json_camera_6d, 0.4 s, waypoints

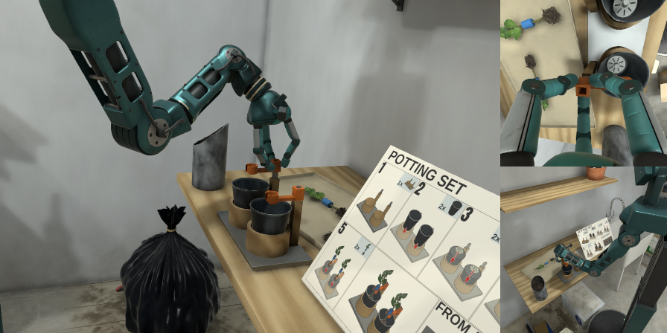R 58 -9 1069, 16 96 24, -96 9 26, 18, tips 0 -18 152, 15 9 152, -15 9 152. Base. Camera 1367, 7 -94 -32
{"arm": {"position": [0.058, -0.009, 1.069], "rotation": [-0.225, 0.274, -0.935, -0.961, 0.095, 0.259], "gripper": 0.018, "thumb": [0.000, -0.018, 0.152], "index": [0.015, 0.009, 0.152], "middle": [-0.015, 0.009, 0.152]}, "base": [0.000, 0.000, 0.000]}

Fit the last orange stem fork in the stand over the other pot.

{"arm": {"position": [0.056, 0.008, 1.076], "rotation": [-0.225, 0.274, -0.935, -0.961, 0.095, 0.259], "gripper": 0.003, "thumb": [0.000, -0.009, 0.149], "index": [0.002, 0.000, 0.144], "middle": [-0.002, 0.001, 0.145]}, "base": [0.000, 0.000, 0.000]}
